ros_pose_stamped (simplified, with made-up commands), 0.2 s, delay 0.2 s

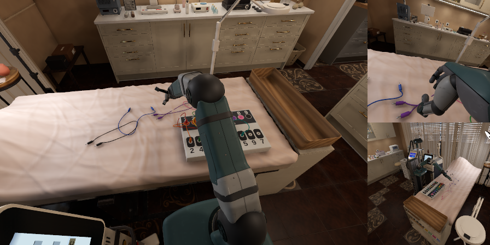R 777 106 143, 19 41 -89, 90 -43 -1, 22, tips 17 21 106, 17 72 108, 6 44 75. Base. Head -12 49. Camera 16 156 798, 64 -14 -75, -21 -98 0
pose: {position: {x: 0.7766, y: 0.1063, z: 0.1426}, orientation: {x: -0.823, y: -0.517, z: -0.198, w: 0.128}}
gripper: {position: 0.0219}
thumb: {thumb_x: 0.0166, thumb_y: 0.0211, thumb_z: 0.1061}
index: {index_x: 0.0166, index_y: 0.0722, index_z: 0.1080}
middle: {middle_x: 0.0060, middle_y: 0.0439, middle_z: 0.0747}
base: {forward: 0.0000, left: 0.0000, turn_left: 0.000}
head: {pan: -0.214, tilt: 0.854}

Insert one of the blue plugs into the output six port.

pose: {position: {x: 0.8317, y: 0.1820, z: 0.1238}, orientation: {x: -0.809, y: -0.518, z: -0.232, w: 0.152}}
gripper: {position: 0.0222}
thumb: {thumb_x: 0.0167, thumb_y: 0.0210, thumb_z: 0.1055}
index: {index_x: 0.0167, index_y: 0.0722, index_z: 0.1081}
middle: {middle_x: 0.0060, middle_y: 0.0439, middle_z: 0.0746}
